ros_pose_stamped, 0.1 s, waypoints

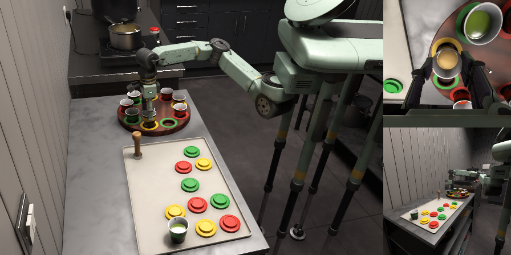R 724 -82 895, 0 0 -100, 26 -97 0, 51. Base. Camera 626 1120 1657, -6 -82 -57, -100 4 5
pose: {position: {x: 0.7245, y: -0.0824, z: 0.8954}, orientation: {x: 0.991, y: 0.131, z: 0.001, w: 0.002}}
gripper: {position: 0.0510}
base: {forward: 0.0000, left: 0.0000, turn_left: 0.000}

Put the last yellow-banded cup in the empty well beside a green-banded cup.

pose: {position: {x: 0.7245, y: -0.0824, z: 0.8811}, orientation: {x: 0.991, y: 0.131, z: 0.001, w: 0.002}}
gripper: {position: 0.0470}
base: {forward: 0.0004, left: 0.0002, turn_left: 0.000}
